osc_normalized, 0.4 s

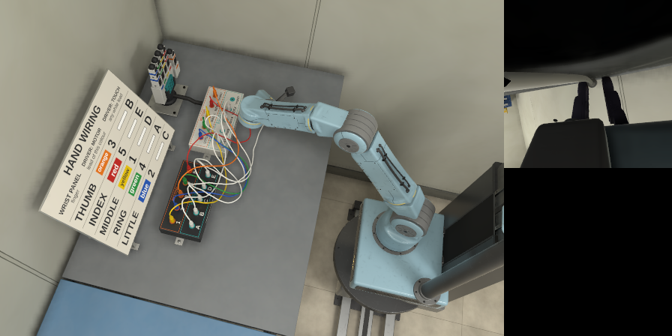R 537 -261 14, -43 -63 -65, 82 -57 1, 19. Base. Camera 468 594 1296, 9 -43 -90, -97 -23 1

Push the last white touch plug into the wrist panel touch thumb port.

[0.002, 0.000, -0.002, 0.000, 0.000, 0.000, 0.99, 0.000, 0.000, 0.000]
